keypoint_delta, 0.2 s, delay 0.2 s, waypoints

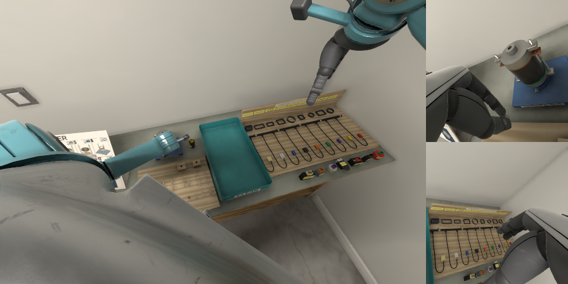R 225 205 310, 0 100 0, 55 0 84, 96, tips 15 -12 123, 21 106 124, 4 106 125. L -235 648 424, -1 100 2, 78 2 -62, 0, tips 15 -36 125, 16 -56 126, 7 -44 65. Base. Camera 782, 0 79 61, 100 0 0

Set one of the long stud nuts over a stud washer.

R500500499 L476475544502500498502500498t501492498i501508498m500500500 B500500500
